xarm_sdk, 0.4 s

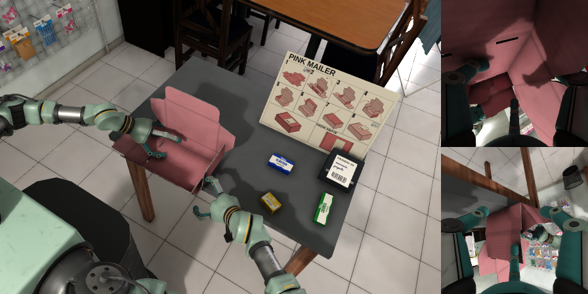R 453 -200 863, 39 69 -60, -46 72 52, 97, tips 0 -57 146, 49 28 147, -50 29 146. L 570 44 854, 46 -69 -55, 82 57 -2, 104, tips 0 63 147, 48 -28 146, -54 -31 147. Base. Camera 30 -412 1753, 55 26 -80, 51 -86 7
right.set_servo_cartesian([452.7, -199.9, 863.5, 139.2, 37.0, -174.7])
right.set_gripper_position(583)
right.move_thumb(0.0, -56.5, 146.4)
right.move_index(48.8, 28.2, 146.7)
right.move_middle(-49.5, 28.6, 146.4)
left.set_servo_cartesian([569.7, 44.0, 853.6, -178.2, 56.3, 126.1])
left.set_gripper_position(621)
left.move_thumb(0.0, 62.5, 147.1)
left.move_index(47.9, -27.6, 145.8)
left.move_middle(-53.6, -31.1, 146.6)
base.move(0.0, 0.0, 0.0)

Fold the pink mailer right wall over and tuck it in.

right.set_servo_cartesian([458.8, -160.5, 863.1, 140.7, 48.4, -177.6])
right.set_gripper_position(587)
right.move_thumb(0.0, -56.7, 146.4)
right.move_index(48.9, 27.8, 146.6)
right.move_middle(-48.9, 30.0, 147.4)
left.set_servo_cartesian([566.8, 48.3, 831.3, -180.4, 55.5, 124.3])
left.set_gripper_position(772)
left.move_thumb(0.0, 58.8, 147.6)
left.move_index(98.8, -36.2, 128.1)
left.move_middle(-53.0, -30.4, 146.5)
base.move(0.0, 0.1, 0.0)
